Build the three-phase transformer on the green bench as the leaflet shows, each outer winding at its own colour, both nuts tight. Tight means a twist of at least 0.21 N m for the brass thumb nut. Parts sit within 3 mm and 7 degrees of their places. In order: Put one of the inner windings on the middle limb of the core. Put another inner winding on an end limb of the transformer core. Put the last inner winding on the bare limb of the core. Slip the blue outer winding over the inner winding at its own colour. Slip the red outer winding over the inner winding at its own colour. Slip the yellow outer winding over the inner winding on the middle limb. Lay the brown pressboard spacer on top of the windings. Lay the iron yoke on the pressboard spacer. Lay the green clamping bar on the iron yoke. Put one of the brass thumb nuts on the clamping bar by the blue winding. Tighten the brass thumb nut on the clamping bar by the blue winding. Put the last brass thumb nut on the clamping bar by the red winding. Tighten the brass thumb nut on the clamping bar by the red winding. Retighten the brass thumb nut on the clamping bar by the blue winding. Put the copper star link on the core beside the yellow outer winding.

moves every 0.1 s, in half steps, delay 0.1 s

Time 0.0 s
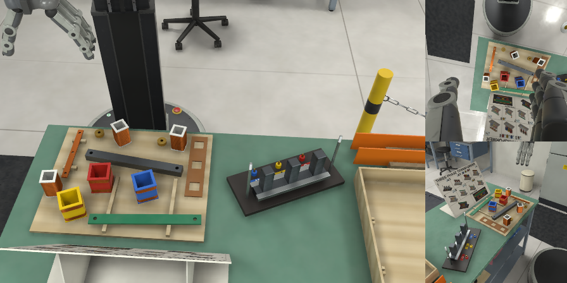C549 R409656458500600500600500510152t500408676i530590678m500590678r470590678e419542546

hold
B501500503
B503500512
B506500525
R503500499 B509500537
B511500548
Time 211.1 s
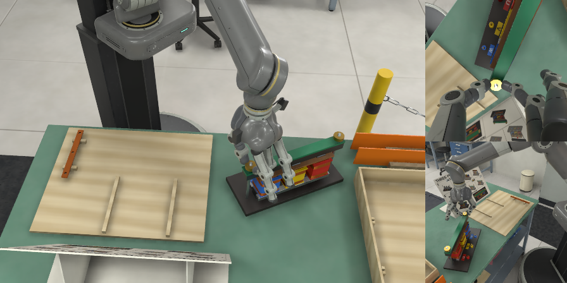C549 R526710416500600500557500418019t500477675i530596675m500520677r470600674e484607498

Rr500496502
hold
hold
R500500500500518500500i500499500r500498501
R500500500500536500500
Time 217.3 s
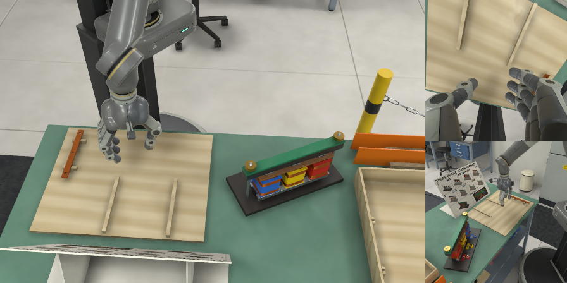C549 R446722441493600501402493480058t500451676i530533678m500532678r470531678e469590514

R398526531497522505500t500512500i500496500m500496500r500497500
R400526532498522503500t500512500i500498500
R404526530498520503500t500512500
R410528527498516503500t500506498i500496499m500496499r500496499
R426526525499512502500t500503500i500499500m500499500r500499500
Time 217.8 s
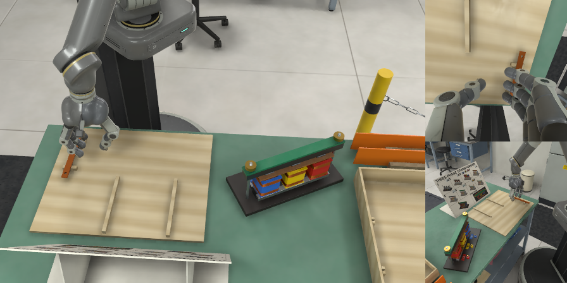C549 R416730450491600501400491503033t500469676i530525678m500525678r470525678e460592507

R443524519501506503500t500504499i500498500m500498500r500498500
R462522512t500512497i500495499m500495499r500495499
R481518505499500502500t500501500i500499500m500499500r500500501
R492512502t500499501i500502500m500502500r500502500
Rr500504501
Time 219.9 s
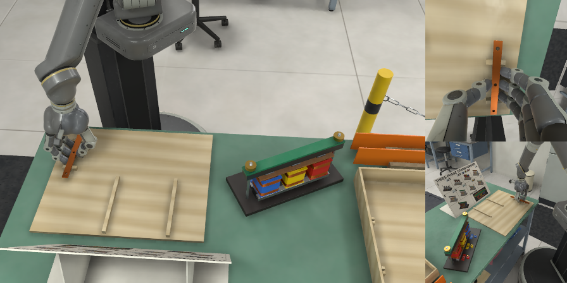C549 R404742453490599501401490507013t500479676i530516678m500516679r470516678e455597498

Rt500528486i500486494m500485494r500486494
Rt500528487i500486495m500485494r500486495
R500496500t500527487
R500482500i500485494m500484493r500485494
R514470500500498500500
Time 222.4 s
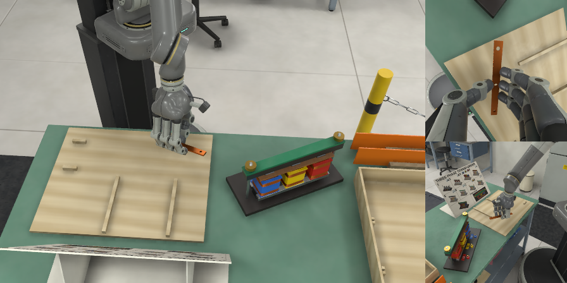C549 R481732453504598479451483414010t500482675i530515678m500515678r470515678e468585526

R568498500492466502500
R570496501491466504500
R571496499491466504500
R573498500491466504500
R575498500490466505500
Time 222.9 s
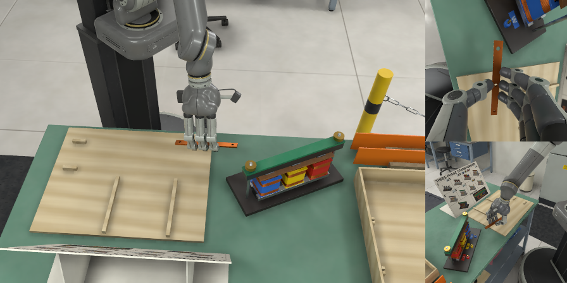C549 R503731453509596472486473405010t500482675i530515678m500515678r470515678e474586527

R577496501490466505500
R582496501489466507500
R585498499487466506500
R594500497487466506500
R593504494490470505500
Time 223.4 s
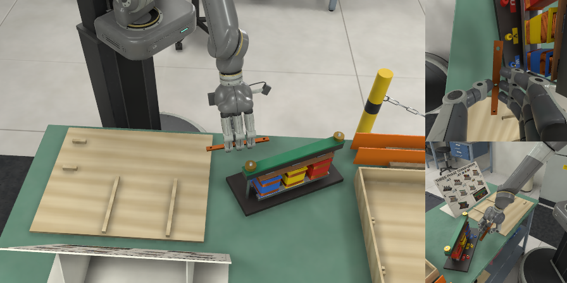C549 R526731452513593466520463409010t500482675i530515678m500515678r470515678e486590529

R591508490491476506500
R577512486493484503500
R555518483
R532520482498498499500
R515518483
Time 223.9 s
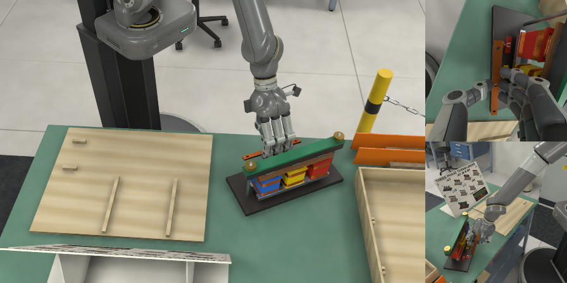C549 R546734449515592463535460416010t500482675i530515678m500515678r470515678e498598527

R506510490
hold
hold
hold
hold
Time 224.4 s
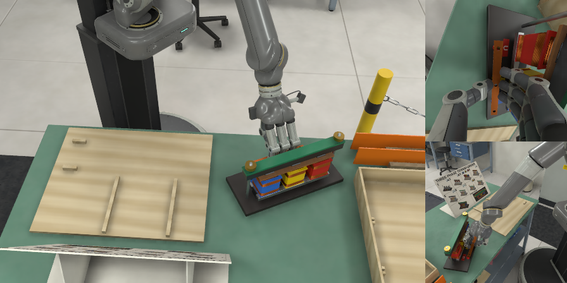C549 R548736447516591462535459416010t500482675i530515678m500515678r470515678e499599526

R501500494
R503502488
R503502488
R503502492t500525488m500483493r500484493
R502504497
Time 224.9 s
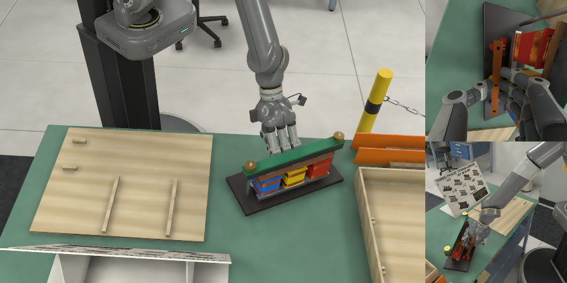C549 R548737444516591462535459416010t500482675i530515678m500515678r470515678e499600524

R503508499
R500508500
R500506500
R500506500
R500504500
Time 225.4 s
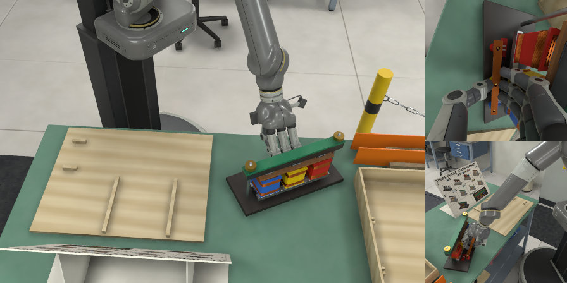C549 R549739444516591462536459416010t500482675i530515677m500515678r470515678e500601523

R500502500
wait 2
R499500502t500519492i500489496m500487495r500488496
Rt500507498i500496499m500496499r500496499
R498500503t500499500i500501500m500501500r500501500
R497500505t500498500i500502500m500502500r500502500
R497502505t500497499i500503499m500503499r500503499
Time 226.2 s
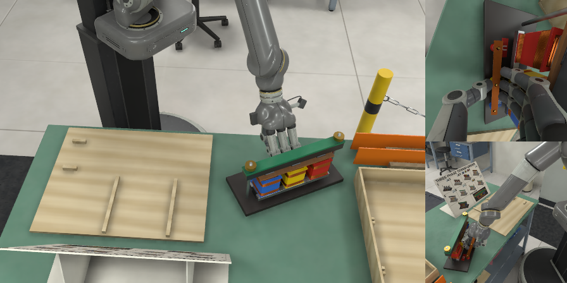C549 R548739445516591462535459416014t500480675i530518678m500518679r470518678e500601524

R496500507t500496499i500503499m500503499r500503499
R495490511t500494500i500507499m500508499r500508499
R492478516t500495501i500506500r500506500
R492468521t500488501i500513500m500514499r500513500
R491460523503500502500t500481501i500518500m500518500r500517500
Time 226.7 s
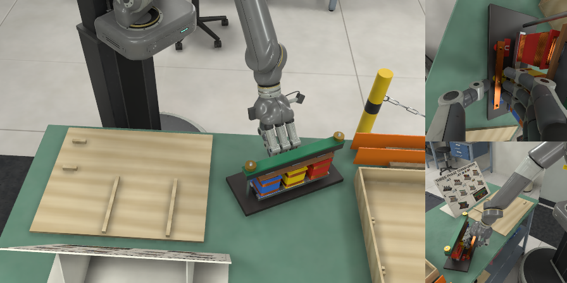C549 R547735448516591462535459416031t500473675i530527678m500527677r470527678e498598527

R488446528513500506500t500479500i500519500m500518500r500519500
R486432534521500508500t500484500r500513500
R485422535528500512500t500491500
R484420537531498514500
R486426534532500513500
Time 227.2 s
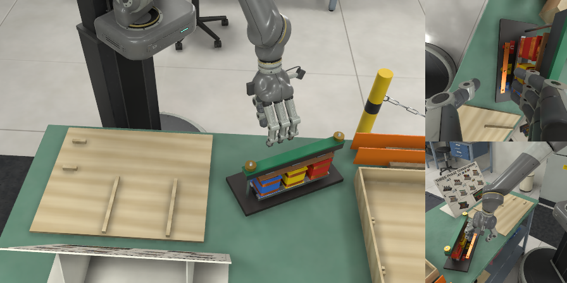C549 R543717458508598480538479410069t500453676i530545678m500545677r470545678e485589530

R487432532530500512500
R490442527524500510500
R492454521516500508500
R495470516511500505500
R497482508
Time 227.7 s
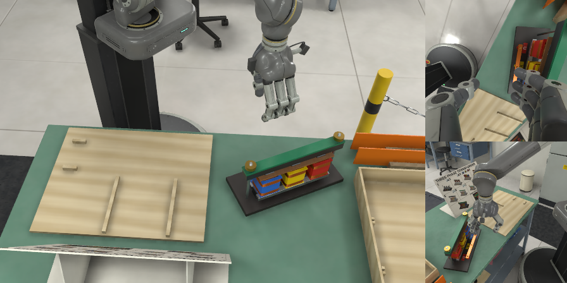C549 R540703465501600498539498408070t500452676i530546678m500545677r470546678e481588531

R499492502503500502500
R499498502
hold
hold
hold
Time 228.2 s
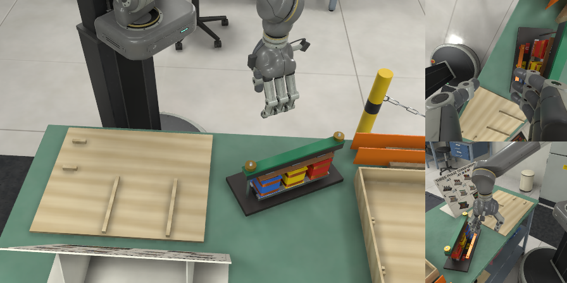C549 R539702466500600500539500408070t500452676i530546678m500545677r470546678e480587531

hold
hold
hold
hold
hold
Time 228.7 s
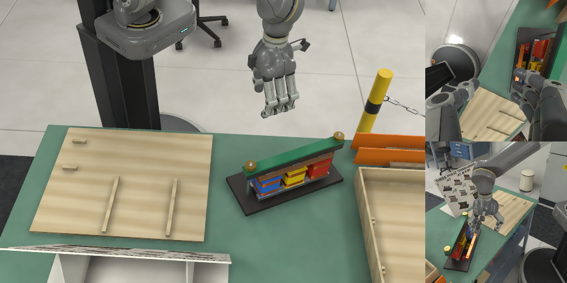C549 R539702466500600500539500408070t500452676i530546678m500545677r470546678e480587531

done
